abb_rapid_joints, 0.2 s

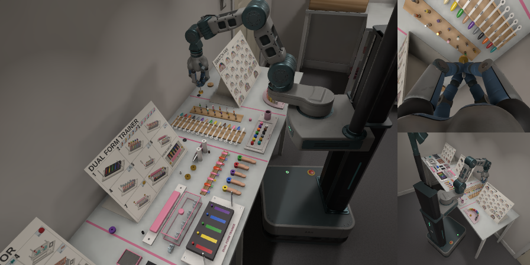R joints 23 -9 21 95 0 64 8, 601 -166 971, 0 0 -100, 92 -38 1, 0, tips 0 -10 157, 10 0 157, 0 10 157, -10 0 157. Torso joints 582. Base. Camera 405 1003 1721, 15 -72 -68, -99 -11 -10
MoveAbsJ [23.2,-8.8,20.8,95.3,0.4,63.6,7.9], vmax, fine, tool0;
g_MoveTo 0.2;
Set_thumb [0.0,-9.5,156.9];
Set_index [9.7,0.0,157.2];
Set_middle [0.0,9.6,157.3];
Set_ring [-9.8,0.0,157.3];
Set_torso [581.8];
Set_base [0.0,0.0,0.0];

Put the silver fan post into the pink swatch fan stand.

MoveAbsJ [24.9,-13.0,12.9,106.4,-0.3,60.7,-5.0], vmax, fine, tool0;
g_MoveTo 0.0;
Set_thumb [0.0,1.4,150.9];
Set_index [-8.3,0.0,146.2];
Set_middle [0.0,-8.3,146.3];
Set_ring [7.2,0.0,147.3];
